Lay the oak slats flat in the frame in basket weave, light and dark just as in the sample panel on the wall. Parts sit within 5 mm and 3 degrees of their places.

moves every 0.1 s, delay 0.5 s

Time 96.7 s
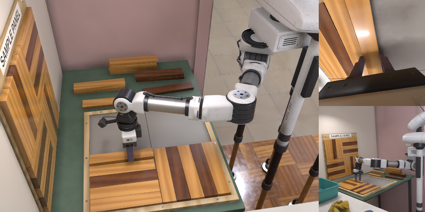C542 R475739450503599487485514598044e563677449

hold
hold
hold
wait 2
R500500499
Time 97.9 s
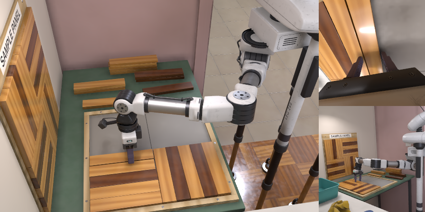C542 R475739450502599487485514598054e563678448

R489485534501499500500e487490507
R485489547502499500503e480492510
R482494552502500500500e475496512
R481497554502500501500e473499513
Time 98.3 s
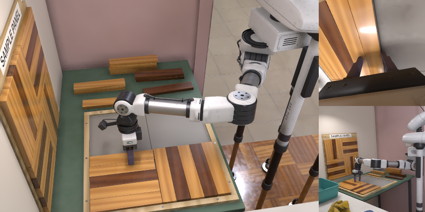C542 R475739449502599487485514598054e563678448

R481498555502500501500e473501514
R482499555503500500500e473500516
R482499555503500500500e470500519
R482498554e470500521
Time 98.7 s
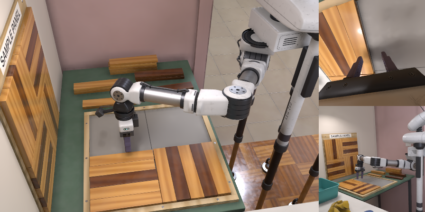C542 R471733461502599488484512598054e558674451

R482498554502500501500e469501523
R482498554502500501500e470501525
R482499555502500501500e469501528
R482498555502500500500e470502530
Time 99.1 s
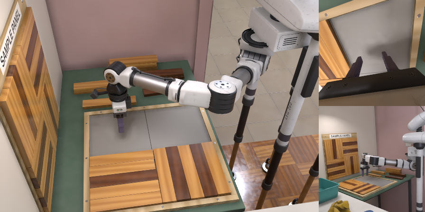C542 R464732484501600491484509598057e546674457

R482498554503500500500e472502531
R482498554e474502533
R482498554502500501500e474502536
R482499554502500501500e475502538
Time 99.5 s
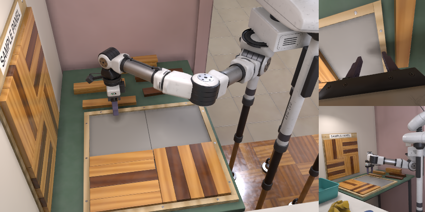C542 R456731507501600493484507598057e534674467

R482500552502500501500e477504539
R485503544502500501500e482504534
R490508530
R494508516
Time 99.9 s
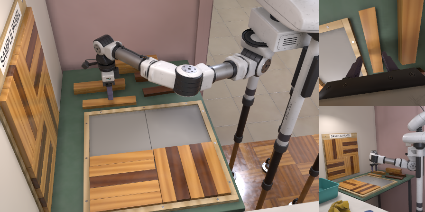C542 R449730529501600496484504599057e522675480

hold
hold
hold
hold
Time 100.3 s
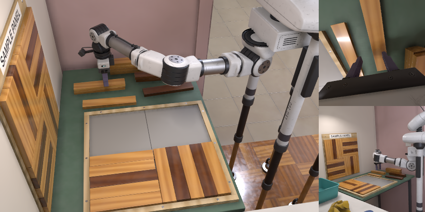C542 R442730549500600499484501599057e512676496

R501509500501499500500
R501516500
R501516500
R500509500
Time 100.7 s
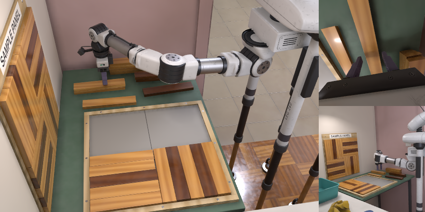C542 R440733555500600499484501599057e511677500

hold
hold
R500500500500500500478
hold
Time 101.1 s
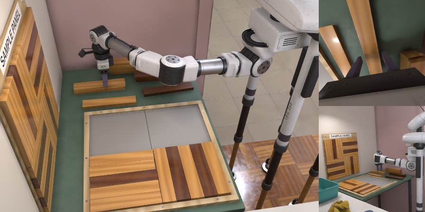C542 R441736555500600500483500599057e511679499

hold
hold
hold
hold
hold
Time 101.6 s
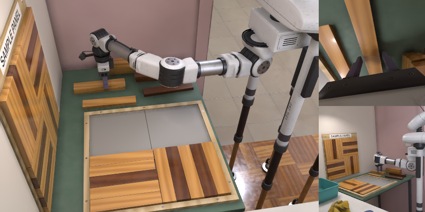C542 R441738555500600500483500599057e511681499

hold
R500492497500499500500
R500485494500496500500
R500483486500491500500e504489493
R501487478500486500500e506490488
R501492472500483500500e508493484
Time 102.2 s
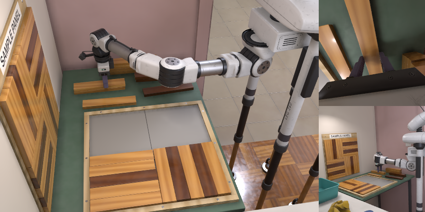C542 R441738555500600500483499599044e511681499

R501496471500481500500e509496483
R501499471500481500500e508498484
R501500471500481500500e509498484
R501499471500482500500e509497485
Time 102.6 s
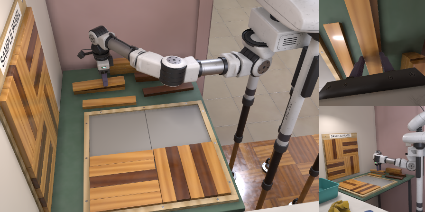C542 R441733551500600500474500597044e512678497

R501499471500482500500
R501499471500482500500
R501499471499481500500
R501499471499481500500
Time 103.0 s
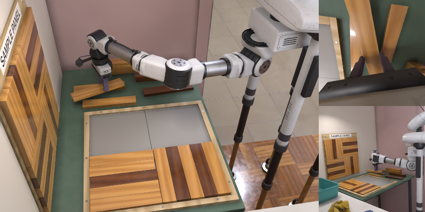C542 R441732539500600500449500586044e515676490

R501499472500481500500
R501499471500482500500e510497488
R501499471500482500500e508496490
R500499471500481500500e509497490
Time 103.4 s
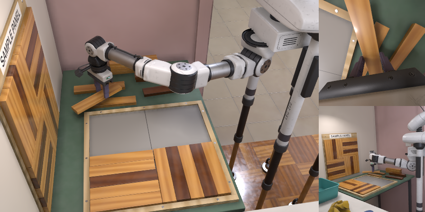C542 R441732528500600501431500572044e519676484

R500499471500481500500e508498491
R501499471500482500500
R501499471499482500500
R501499471499481500500
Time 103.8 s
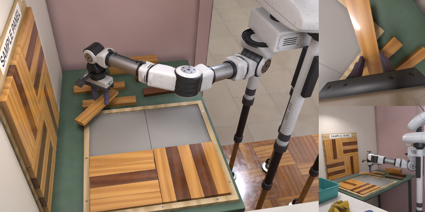C542 R442731515500600500412500548044e523676479

R501499471500481500500
R501500471500482500500
R501502474500484500500e506499494
R501506481499488500500e504499496
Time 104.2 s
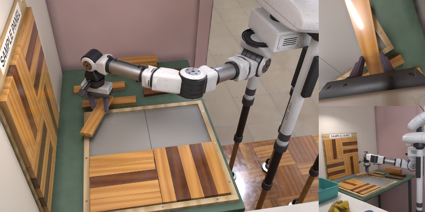C542 R442731504500600500403500526044e526675474

R500508487499492500500e503503497
R500507494500496500500e502504498
Re502500499
hold
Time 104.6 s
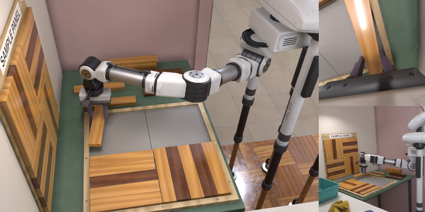C542 R442731492500600500400500499044e529675471

hold
R494502500500499500500
R489506500
R489510500
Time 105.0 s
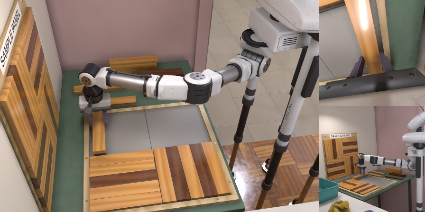C542 R442734486500600500401500485044e530676470

R494512499
R497511499
R498508499
hold
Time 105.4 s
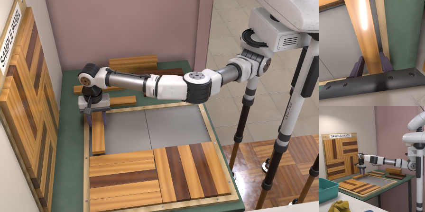C542 R441735486500600500401500485044e530676470

R499501500
hold
hold
R500500500500500500510
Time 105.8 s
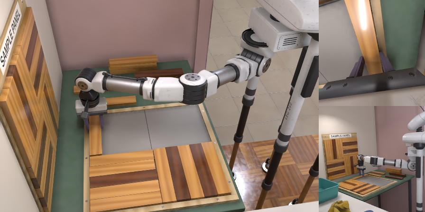C542 R438739486500600500401500485044e527679473

hold
hold
hold
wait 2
R501499501
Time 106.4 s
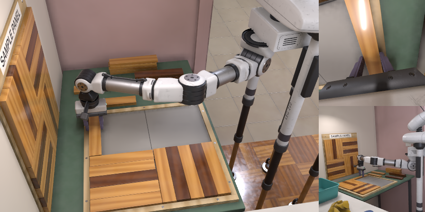C542 R438740486500600500401500485044e527680473

R502492503500501500500
R505485507500503500500
R514483518500509500500
R522486529500515500503e514486489
R527492535500518500500e513488489
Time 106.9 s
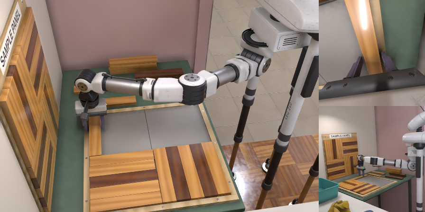C542 R438740486500600500401500485054e527680473

R529496537500519500500e512492490
R530499538500519499500e510496492
R529499539500519499500e508496494
R529498539500519500500e505497496
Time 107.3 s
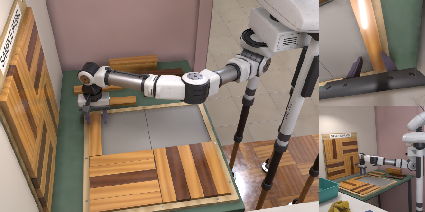C542 R442734491500600500400500494054e529677471

R529498539501519500500e504497497
R529499538501519499500e502498499
R529499538500519499500e500497501
R529499539500519499500e498496503
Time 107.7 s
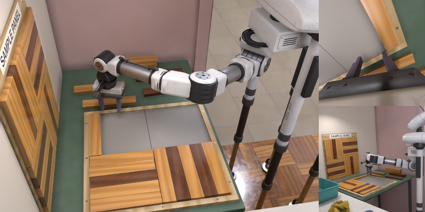C542 R454733506500600499402500521057e534673467

R529498539500519500500
R529498538500519500500
R529498538501519499500
R529498539501519499500
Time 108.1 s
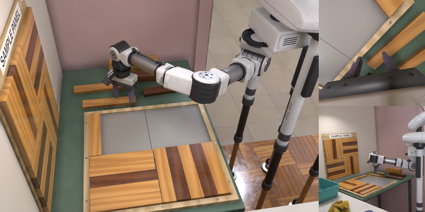C542 R465732520500600500410500543057e536672466

R529499539500519500500e488497513
R529499538500519500500e488496513
R529498538500519499500e486497515
R529498538500519499500e483499520
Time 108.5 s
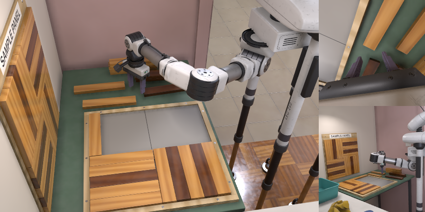C542 R479731538499600499428500569057e534671467

R529498538500519500500e483499521
R529499537500518500500e483499522
R527501535501517500500e483501524
R520506527501513499500e487502518
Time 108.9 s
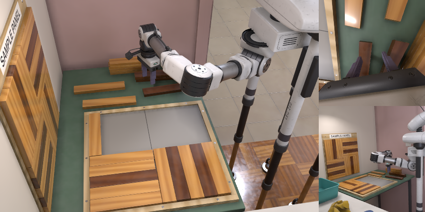C542 R491731554499600500449500586057e530670472

R512509517500509499500e490505513
R506506507500504500500e495504507
Re499501502
R500500500
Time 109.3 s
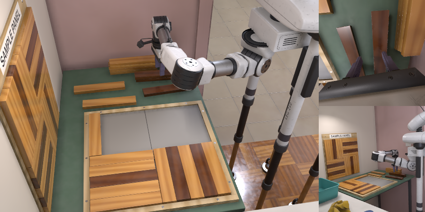C542 R503730570499600499474500597057e523669481

hold
R499502500
R499509499500501500500
R499516499500502500500
